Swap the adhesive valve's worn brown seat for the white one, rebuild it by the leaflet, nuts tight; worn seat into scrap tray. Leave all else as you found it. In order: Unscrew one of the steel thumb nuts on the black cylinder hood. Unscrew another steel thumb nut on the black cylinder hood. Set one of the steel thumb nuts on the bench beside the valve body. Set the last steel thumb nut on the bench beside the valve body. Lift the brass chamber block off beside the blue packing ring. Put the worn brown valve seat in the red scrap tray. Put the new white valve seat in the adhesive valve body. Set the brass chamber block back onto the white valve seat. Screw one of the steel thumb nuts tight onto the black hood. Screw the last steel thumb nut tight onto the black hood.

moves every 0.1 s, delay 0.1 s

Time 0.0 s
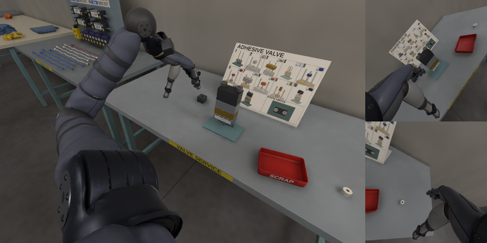C540 R620570298500600500587500550096t515488623i521606624m504606625r487607622l472604602e608546209 L500569374500600500413500450096t515512623i521394624m504394625r487393622l472396602e425575342 E559540

hold
B501500504
B504500515
B507500531
R499500502 L499501501 B510500546
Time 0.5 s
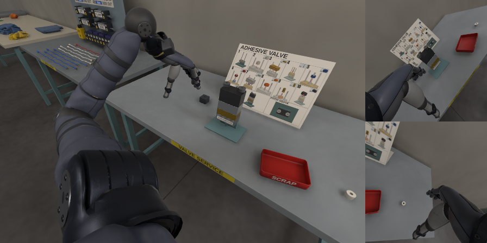C540 R620570298500600500587500550096t515488623i521606624m504606625r487607622l472604602e608546208 L500569374500600500413500450096t515512623i521394624m504394625r487393622l472396602e426575343 E559540

B513501557
R499500502 L498500501 B516501565
B517501570
B517501571
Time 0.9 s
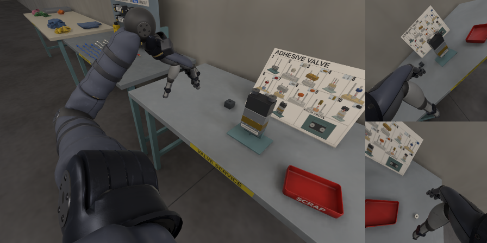C540 R619570299500600500587500550096t515488623i521606624m504606625r487607622l472604602e607546206 L500569374500600500413500450096t515512623i521394624m504394625r487393622l472396602e427576343 E559540

B516501570
R499499500 B515501564
B513501555
B510501543
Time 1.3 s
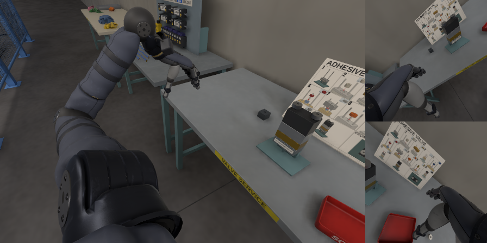C540 R619570299500600500587500550096t515488623i521606624m504606625r487607622l472604602e607546206 L500569374500600500413500450096t515512623i521394624m504394625r487393622l472396602e427576342 E559540

R501500498 B507500530
L501499498 B504500514
R501500497 L502499498
hold
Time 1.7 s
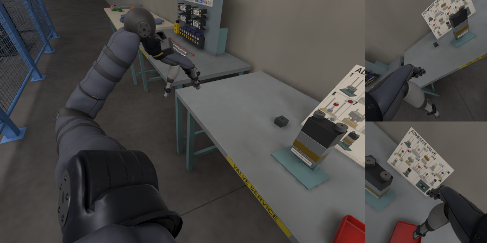C540 R619570299500600500587500550096t515488623i521606624m504606625r487607622l472604602e608546209 L500569374500600500413500450096t515512623i521394624m504394625r487393622l472396602e425576341 E559540

hold
hold
hold
E496500
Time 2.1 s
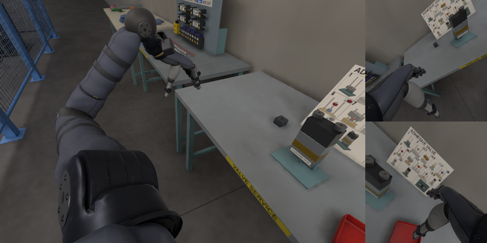C540 R620570298500600500587500550096t515488623i521606624m504606625r487607622l472604602e609546209 L500569374500600500413500450096t515512623i521394624m504394625r487393622l472396602e425575342 E559540

E477499
E445499
E411498
E387497
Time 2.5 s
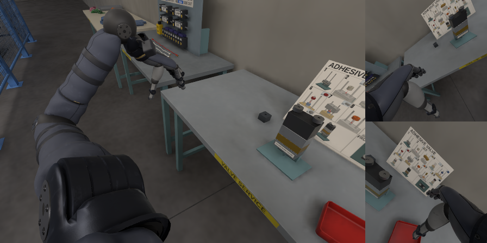C539 R609571314500600500579500561096t515488623i521606624m504606625r487607622l472604602e610546224 L481569373500600500421500439096t515512623i521394624m504394625r487393622l472396602e411575331 E552540

E378497
E387497
E413498
hold
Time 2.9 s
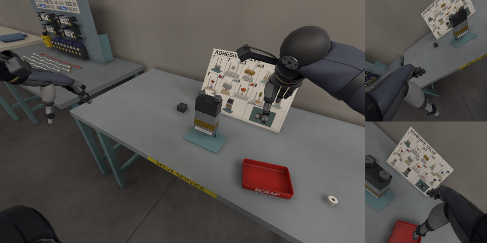C539 R555571356500600500540500591096t515488623i521606624m504606625r487607622l472604602e598546277 L414570346500600500460500409096t515512623i521394624m504394625r487393622l472396602e372576276 E523539

hold
hold
hold
hold
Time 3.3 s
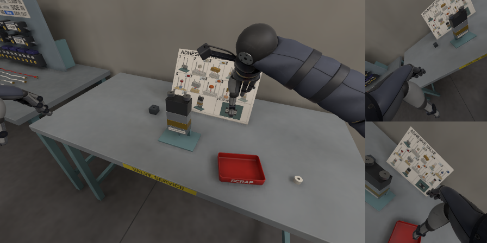C539 R538571362500600500529500596096t515488623i521606624m504606625r487607622l472604602e592546289 L400570335500600500471500404096t515512623i521394624m504394625r487393622l472396602e367576260 E516539

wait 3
Li499500500m500510500r500504501
Li497500500m500534493r500524499l501512505
Li495500500m501555471r501558481l504543504
Li495500500m502548457r502559455l507562480
Lm502526462r503537450l506549456
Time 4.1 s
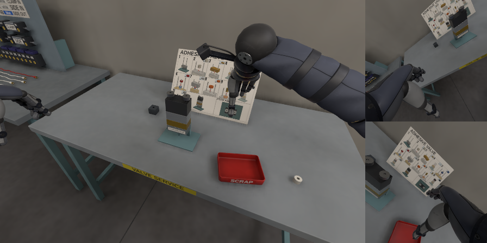C539 R538571362500600500529500596096t515488623i521606624m504606625r487607622l472604602e592546289 L400570335500600500471500404085t515512623i518395624m504431616r487424619l473413608e367576260 E516539

Lm501507480r502510468l503521458
Lm500502493
Lm500501495l500499492
Lr500500496l500499496
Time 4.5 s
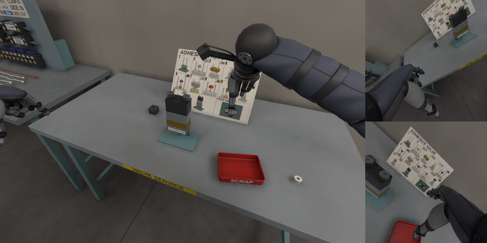C539 R538571362500600500529500596096t515488623i521606624m504606625r487607622l472604602e592546289 L400570335500600500471500404072t515512623i515395624m506456578r490460570l479462564e367576260 E516539

Rm500499500
Ri498500500m500485500r500492501l500499501
Ri496500500m500453485r500462496l502480507
Ri495500500m501445465r502437471l505448498
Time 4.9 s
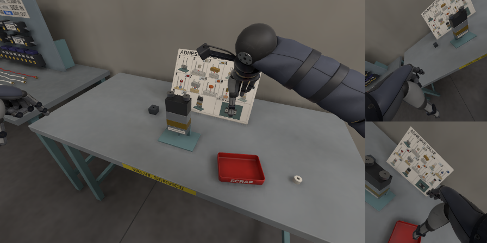C539 R538571362500600500529500596096t515488623i521606624m504602625r487605622l472604602e592546289 L400570335500600500471500404072t515512623i515395624m506457575r490460567l478461560e367576260 E516539

Rm502459453r502447450l507438471
Ri498500500m502483465r502475452l505459452
Rr501496473l502487464
Rm501499495l500500483
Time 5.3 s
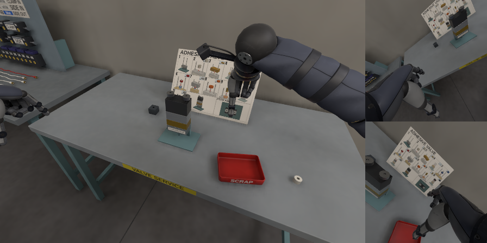C539 R538571362500600500529500596072t515488623i516604624m506545580r489540576l479538578e592546289 L400570335500600500471500404072t515512623i515395624m506457575r490460567l478461560e367576260 E516539

hold
Rm500500499r500500499l500501497
Rl501501499
Rl501501499 L500499501501501500500
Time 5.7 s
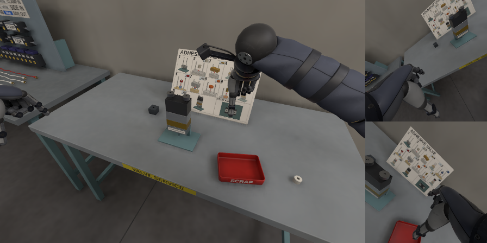C539 R538571362500600500529500596072t515488623i515605624m506544575r490540567l478539560e592546289 L400570335500600500471500404072t515512623i515395624m506457575r490460567l478461560e367576260 E516539

L500497502501503499500
L500496502502504498500
L500495503503506498500e502505505
L499493505504507498500e503506507
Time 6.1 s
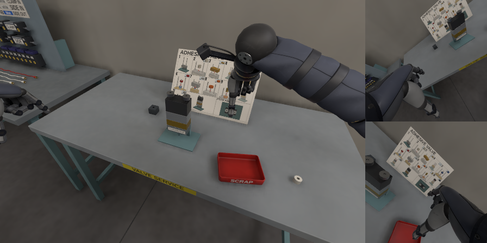C539 R538571362500600500529500596072t515488623i515605624m506544574r490540566l479539560e592546289 L400568336502600502467503406072t515512623i515395624m506457575r490460567l478461560e367576261 E516539

L499492506504508498500e503505508
L499491506506510497500e503505508
L499489507507512497500e503506509
L499486509509513497500e504505511
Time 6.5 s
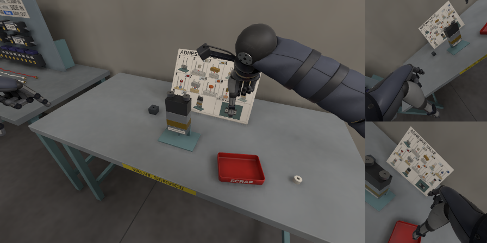C539 R538571362500600500529500596072t515488623i515606624m506544574r490540566l479539560e592546289 L399565339507599509454511412072t515512623i515395624m506457575r490460567l478461560e368578264 E516539

L499484510510513497500e505505513
L499483510512514496500e505505514
L499481510514515496500e505505514
L498479511516516497500e506504516
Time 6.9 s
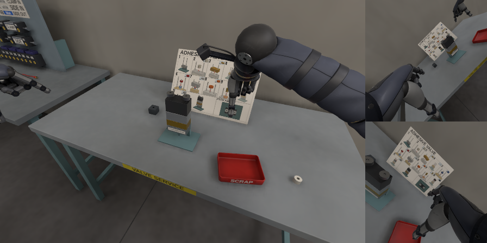C539 R538571362500600500529500596072t515488623i515606624m506544574r490540566l479539560e592546289 L399557344515596523438527426072t515512623i515395624m506457575r490460567l478461560e370580269 E516539

L498476511517516497500e507502518
L499474512518515496500e507501519
L499476513518514495500e507501518
L499483516514511493500e509502521
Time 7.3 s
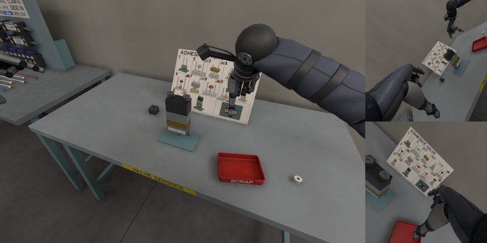C539 R538571362500600500529500596072t515488623i515606624m506544574r490540566l479539560e592546289 L399547350528586542426547452072t515512623i515395624m506457575r490460567l478461560e373581277 E516539

L502494521504507490500e512503524
L508507527494504487500e515505526
L515516532486502486500e518505528
L521519534481501487500e520504529
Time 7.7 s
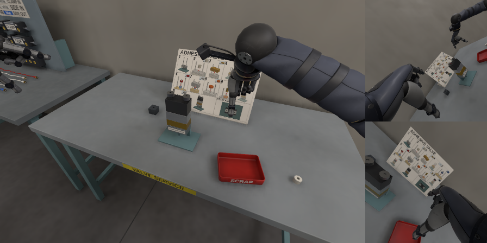C539 R538571362500600500529500596072t515488623i515606624m506544574r490540566l479539560e592546289 L402546360546580539430560460072t515512623i515395624m506457575r490460567l478461560e378582287 E516539

L527517533479502489500e520499530
L531513532480502491500e521495530
L534509530481502494500e521491529
L537505527481502496500e521488528
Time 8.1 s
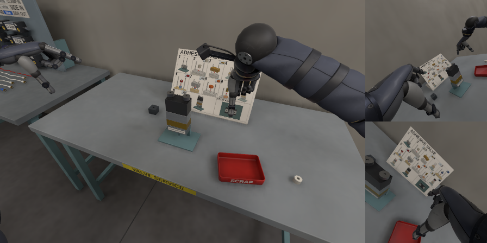C539 R538571362500600500529500596072t515488623i515606624m506544574r490540566l479539560e592546289 L415552373558580513437554444072t515512623i515395624m506457575r490460567l478461560e387581300 E516539

L538502524482502498500
L537499522483501500500
L535496519484500502500
L533493516486499503500e518478520
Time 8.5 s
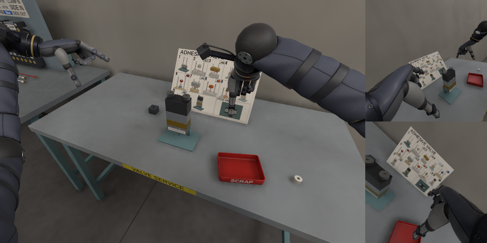C539 R538571362500600500529500596072t515488623i515606624m506544574r490540566l479539560e591546289 L431553382560579489436538433072t515512623i515395624m506457575r490460567l478461560e397575312 E516539

L530491514488499504500e515475516
L527490511489498505500e514475515
L524489509490498506500e514475512
L520489508491497506500e513476510
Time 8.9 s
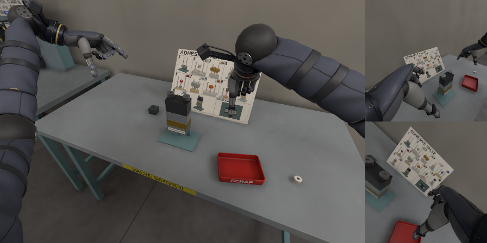C539 R538571362500600500529500596072t515488623i515606624m506544574r490540566l479539560e592546289 L444549387554580474435520427072t515512623i515395624m506457575r490460567l478461560e405564319 E516539

L517489506493496505500e511479509
Re501499499 L514490504494496505500e510482506
Re499500500 L511490504495497505500e509483505
L508491503496497504500e508484505
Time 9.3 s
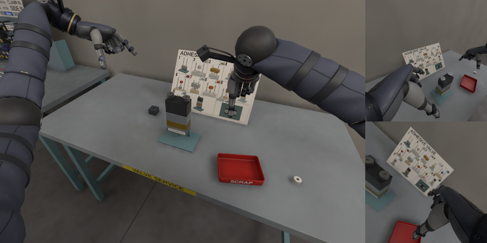C539 R538571362500600500529500596072t515488623i515606624m506544574r490540566l479539560e592546289 L450545389549581468438507422072t515512623i515395624m506457575r490460567l478461560e410555323 E516539

L507492502497497503500e506489503
L505495501498498503500e504491502
L502497500499499502500
L500498500
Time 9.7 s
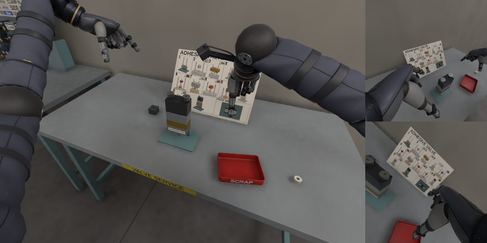C539 R538571362500600500529500596072t515488623i515606624m506544574r490540566l479539560e592546289 L453542390546582466440500420072t515512623i515395624m506457575r490460567l478461560e413550324 E516539

hold
hold
hold
R494497503501504504500t500502500i500499500 L514506499500503500500t500498500i500504501
R487494506503508508500t500510501i500491501 L528514498500505500500t500490502i500516502
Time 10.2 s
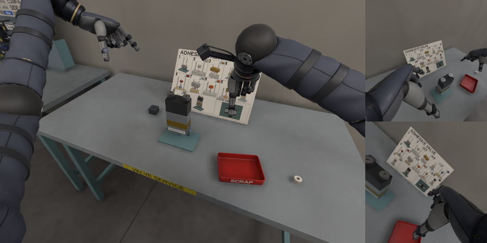C539 R538571362500600500530500596072t515488623i515605624m506544574r490540566l479539560e592546289 L453542390546582466440500420072t515512623i515395624m506457575r490460566l478461560e413549324 E516539

R483493508504510510500t500513501i500488501 L538520498500507500500t500487501i500517501
R482492509505511511500t500515501i500485501 L542522498500509500500t500485500i500513500
R481491509505512512500t500513500i500486500 L545522497500510500500t500489500i500511500
R480492508506512512500t500513500i500487500 L544521496500509500500t500488500i500512500
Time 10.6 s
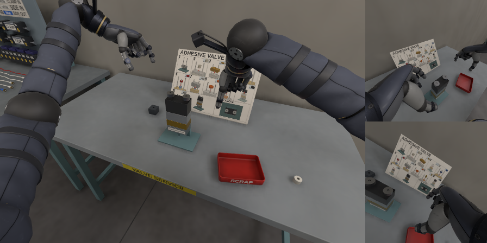C539 R530568366485599508544500590049t515503624i515590625m506544574r490540566l479539560e587546291 L470551389541582461431500428047t515497624i515413625m506457575r490460566l478461560e419555327 E516539

R480492508507512511500t500513500i500488500e486506506 L538519497500507500500t500493500i500505500
R480492508507512511500t500514499i500488499m500500499r500500499l500500499 L529515498500505500500t501477497i502519497m500500498r500499498l500500498
R479492508507512511500t500501500i500498500m500499500 L516509499t500497500i500503500m500499500r500499500l501500500
R479492508508512510500t500501500i500497500m500499500 L506503499t500498500
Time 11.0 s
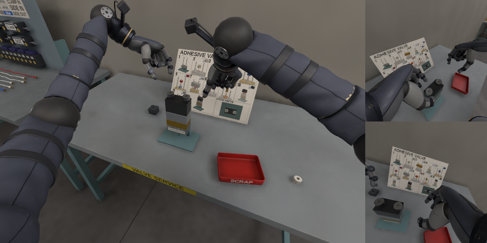C539 R521564370471593521560500580025t515519624i516574625m506544574r490540566l479539559e581548294 L484558387537582456424500435021t516479623i516430624m506457574r490460565l478461559e427559329 E516539

R479492508509512509500t501518496i502480496m500500498r500500498l500500499 Lm500500501r500500501
R479492507509511509500t500501500i499500500m500501500r500500501l500500501e485496504
R481493507507510508500i499506501r500500501e487491502 Li500499500
R484494507506507506500e487490502 L501500500
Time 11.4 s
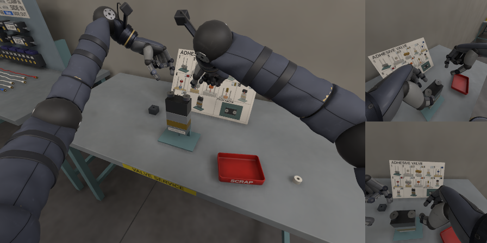C539 R512560375464585538573500569015t515525623i516568624m506544573r490540565l479539559e575548296 L485559387537582457424500435027t515482624i515425625m506457574r490459566l479461560e428560329 E516539

R490496504503504503500m500500501e491493501
R496498502e496493500
R499499500
hold
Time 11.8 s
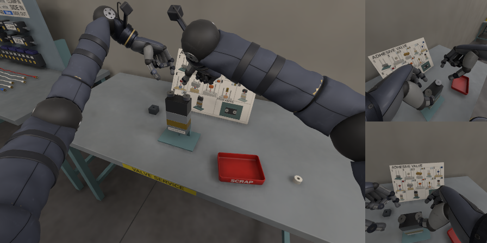C539 R508559377463582543576500565026t515518624i515575625m506544574r490540566l479539560e571544296 L485558387537582457424500435027t515482624i515424625m506457574r490459566l479461560e428560329 E516539

hold
R500500500
R499503501 L501503500
R493521508e495500501 L507520502
R488538515e491498501 L513538505
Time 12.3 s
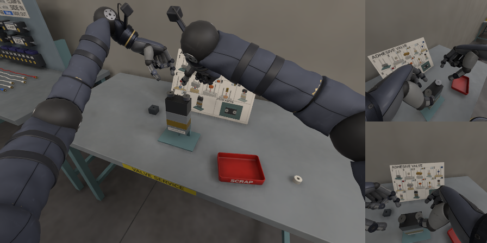C539 R507560377463582543576500565026t515518624i515575625m506544574r490540566l479539560e570543297 L486560388537582457424500435027t515482624i515424625m506457574r490459566l479461560e428560329 E516539

R490537513e493495500 L510538505
R497527505e500496499 L503527502
R501516499 L500516499
R501509498 L501510497
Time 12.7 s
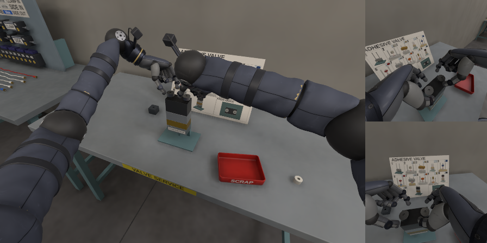C539 R504574381463582543576500565026t515518624i515575625m506544575r490540566l479539560e568542296 L489574389537582456424500435027t515482624i515424625m506457574r490459566l479461560e428568328 E516539

R500506499 L501505499
R500504500 L500504501
hold
L500500499
